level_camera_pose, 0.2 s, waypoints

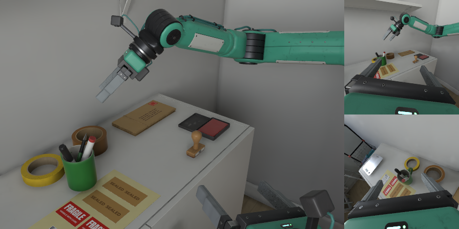R -162 334 703, -70 66 -27, -15 23 96, 110. L 105 357 382, -39 7 92, 90 23 36, 110. Camera 582, 0 49 87, 100 -1 0
R459584426430566473485523596110 L526589346461507592590523536110

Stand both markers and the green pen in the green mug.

done
